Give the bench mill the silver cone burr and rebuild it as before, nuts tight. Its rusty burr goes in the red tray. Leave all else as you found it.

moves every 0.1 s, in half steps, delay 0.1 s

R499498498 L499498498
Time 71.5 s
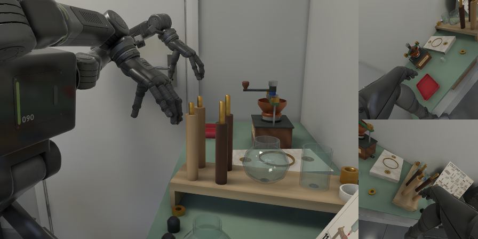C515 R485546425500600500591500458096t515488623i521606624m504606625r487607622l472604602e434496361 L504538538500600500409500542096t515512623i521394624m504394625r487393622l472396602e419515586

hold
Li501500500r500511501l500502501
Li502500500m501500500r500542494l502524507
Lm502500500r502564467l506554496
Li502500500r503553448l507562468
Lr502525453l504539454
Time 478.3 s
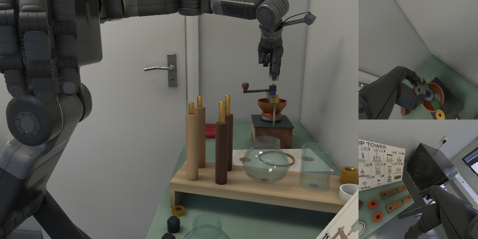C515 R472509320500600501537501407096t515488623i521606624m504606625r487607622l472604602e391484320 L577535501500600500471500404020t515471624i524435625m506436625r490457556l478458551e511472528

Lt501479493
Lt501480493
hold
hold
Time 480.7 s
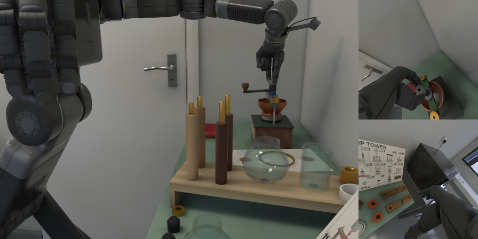C515 R472509319500600501537501407096t515488623i521606624m504606625r487607622l472604602e391484320 L576538501500600500501500400020t515471624i523436625m507436625r490457556l478458551e513477519

hold
hold
L496502502500500500500t504480494m499511496
hold
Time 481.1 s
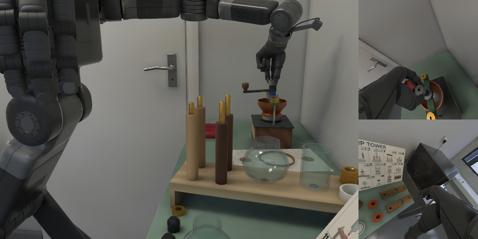C515 R472509320500600501537501407096t515488623i521606624m504606625r487607622l472604602e391484320 L576538501501600500509500400020t514471624i524436625m507435625r490457556l478458551e513477517

hold
L497502504500528500500
Re500502500 L497502504500558500500e492478557
L497502504500592500500
L497502504500612500500
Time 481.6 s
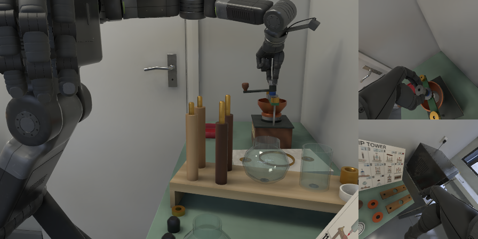C515 R472509319500600501537501407096t515488623i521606624m504606625r487607622l472604602e391484320 L576538501501600501478501402020t515471624i523436625m506436625r490457556l478458551e511474526

L497502504498624501500t503480494m500509497e463472613
L497502504498626501500
L499502503500628500500
L498502501500626500500e448500596
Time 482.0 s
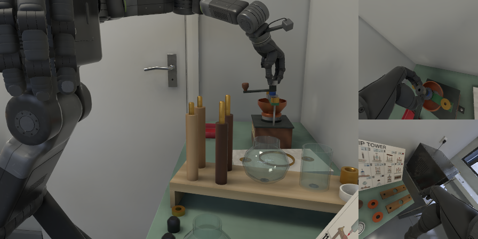C515 R472509320500600501537501407096t515488623i521606624m504606625r487607622l472604602e391484320 L576538501500600500415500448020t516471624i523436625m507436625r490457556l478458551e504471546

L498502501499616498500t501481494i499509497m499508497
L497502504497608499500e459494559
L496502502497596499500
L499502503500588500500
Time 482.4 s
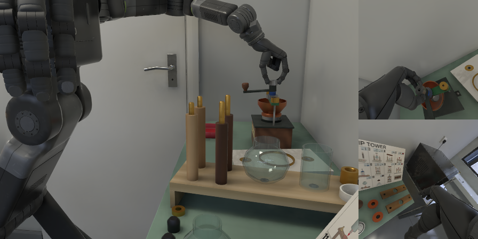C515 R472509320500600501537501407096t515488623i521606624m504606625r487607622l472604602e391484320 L576538501500600499401500516020t516471624i524435625m506436625r490457556l478458551e496470558

L499502503500580500500t501481494i498511497
L499502503499576498500
L499502503499576498500t501480493m500509496
L499502503499576498500e509552491
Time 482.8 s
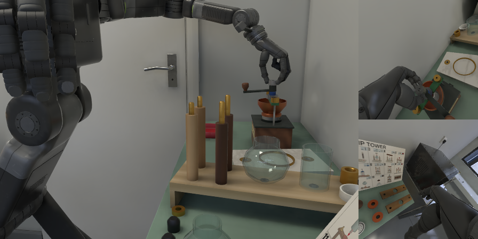C515 R472509320500600501537501407096t515488623i521606624m504606625r487607622l472604602e391484320 L576538501500600500421500562020t516470624i523435625m506436625r490457556l478458551e495474560

L501502502500578500500e513566481
L501500502498586501500e525574459
L501502502500598500500e540568430
L499502503500600500500t500479493i499512496
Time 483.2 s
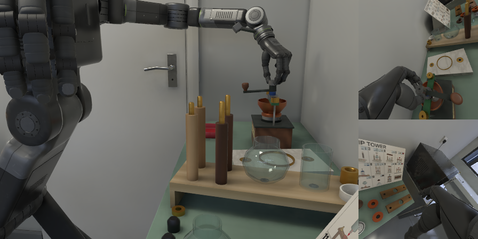C515 R472509320500600501537501407096t515488623i521606624m504606625r487607622l472604602e391484320 L576538501500600500465500594020t517470624i523435625m506436625r490457556l478458551e500487553

L501502502500594500500m500510496
L499502503500572500500t500488497i499507498m500506498
L498502501500542500500t500499500i499500500m500501500
L499502503500518500500t501501500i499499500m500499500
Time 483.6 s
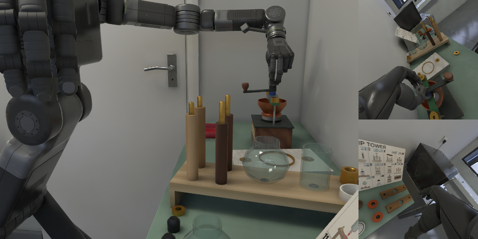C515 R472509319500600501537501407096t515488623i521606624m504606625r487607622l472604602e391484320 L576538501499600499513501599021t516471624i523435625m506436625r490457556l478458551e508488536

Lt501501500i500498500m500498500
Lt501501500i500497500m500497500
Lt500502500i500497500m500497500
L499498503t499505500i500495500m500494500r500501502l500501501
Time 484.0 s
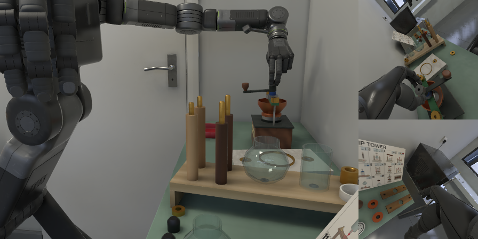C515 R472509320500600501537501407096t515488623i521606624m504606625r487607622l472604602e391484320 L576539501499600499515501599026t517473624i523432625m506433625r490457556l478458551e509488534

Li500497500r500501504l500501503
Ll500501503
Lr500502506l501502506
L501496502t499501500i501500500r500501505
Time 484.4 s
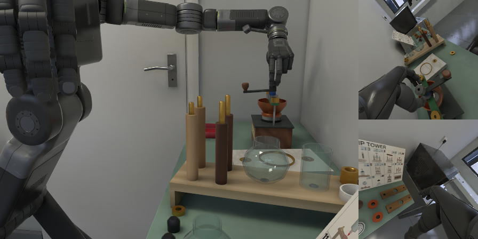C515 R472509320500600501537501407096t515488623i521606624m504606625r487607622l472604602e391484320 L576539501499600499515501599034t516478624i523429625m506428625r490459560l478460555e509488534

Lr500500503l500500503
Lr500500502l500500502
Lr500500502l500500502
hold
L499498503500498500500
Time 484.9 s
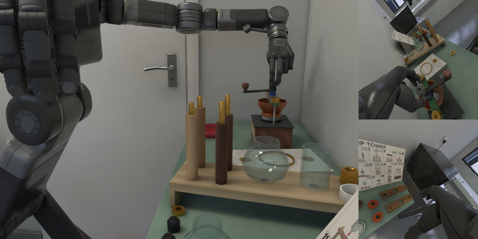C515 R472509320500600501537501407096t515488623i521606624m504606625r487607622l472604602e391484320 L576539501499600499515501599035t515478624i524429625m506428625r490459565l478461559e509487534

L499498503500476500500
L499498503500448500500
L495498504500418500500
L495496504499402498500e439498613
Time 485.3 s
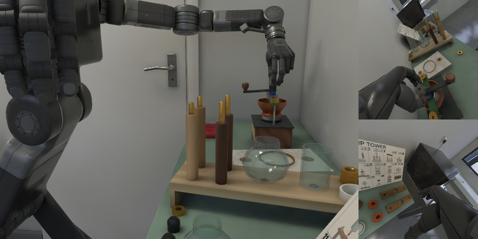C515 R473509319500600501537501407096t515488623i521606624m504606625r487607622l472604602e391484320 L577539501499600500487500599035t515478624i524429625m506428625r490459566l478461560e503489546

L495496503499398498500
L497498499499406498500
L498498496497410499500
L498498496497414499500
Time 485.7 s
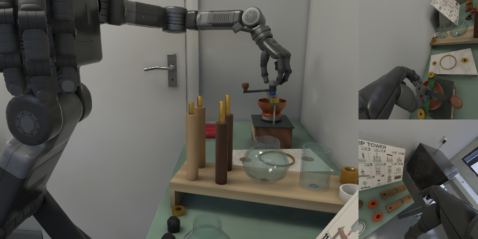C515 R472509320500600501537501407096t515488623i521606624m504606625r487607622l472604602e391484320 L576539501500600500431500573035t515478624i524429625m506428625r490459566l478461560e495486560

L499498498498414501500
L500498500500414500500
L500498500500410500500
L500498500500402500500
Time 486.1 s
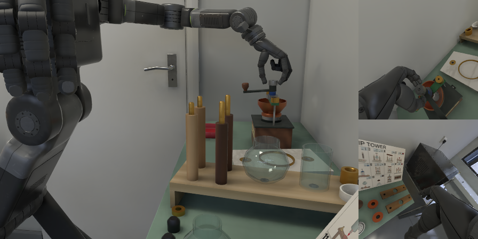C515 R472509320500600501537501407096t515488623i521606624m504606625r487607622l472604602e391484320 L576539501500600500403500525035t515478624i524429625m506428625r490459566l478461560e494484561

L502498499500394500500
L502498499500384500500
L502500499500376500500e553504415
L501500502500374500500
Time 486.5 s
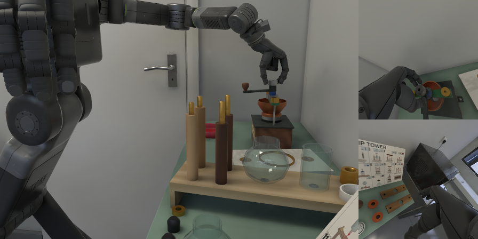C515 R472509320500600500537501407096t515488623i521606624m504606625r487607622l472604602e391484320 L576538501501600499411500454035t515478624i524429625m506428625r490459566l478461560e502485550

L501500502503374501500
L501500502501372502500e546510378
L498502501501380502500
L498500501501396502500
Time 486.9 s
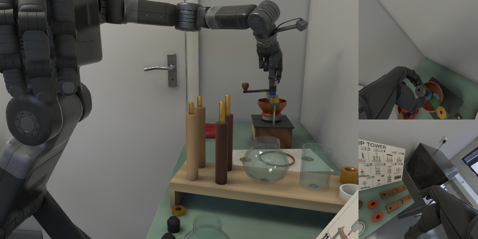C515 R472509319500600501537501407096t515488623i521606624m504606625r487607622l472604602e391484320 L577538501502600500472501404035t515478624i524429625m506428625r490459566l478461560e510486529

L496500502501424502500t500496500i500504500m500504500
L496498502501456502500t500495500i500505500
L497498504500480500500m500504500
Lt500496500i500505500m500504500
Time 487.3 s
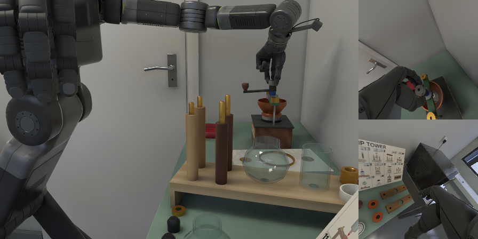C515 R472509319500600501537501407096t515488623i521606624m504606625r487607622l472604602e391484320 L576538500500600501508501400027t515474624i524433625m506432625r490459566l478461560e512487518

Lt500496500m500504500
Lt500501500m500504500
L498500501500510500500t500493498i499503499m500502499l501500499
L498500501500536500500t501482494i498508497m500506497r500500497l501500497
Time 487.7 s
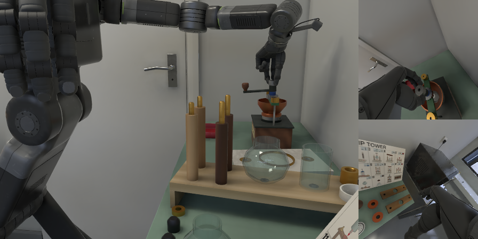C515 R472509320500600501537501407096t515488623i521606624m504606625r487607622l472604602e391484320 L576538501501600501507501400023t515473624i524435625m506435625r490459566l479461560e512487518

L499500503500568500500t503472490i498513495m500510495e490494571
L497498504500596500500t502476492i498513496r500500497
L498496505498614501500t502482494i499511497m500508497r500500497l501500497
L498498505498624501500t503479493i498512497m500509497e459486619
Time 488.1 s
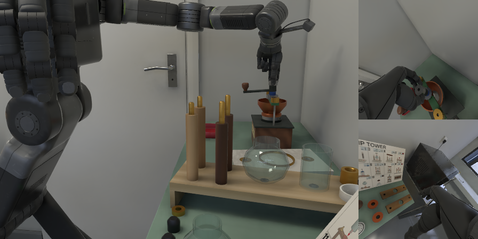C515 R472509319500600501537501407096t515488623i521606624m504606625r487607622l472604602e391484320 L576539500501600501454501411020t515471624i524436625m506435624r490459562l479461556e509486535

L500498504498624501500t503476492i498513496m500510496r500500497
L499498503499626498500t503474491i498513496m500510496r500500497l500500498
L499498503499622498500t502475491l500500498e447490589
L499498503497618499500t502477492r500499497
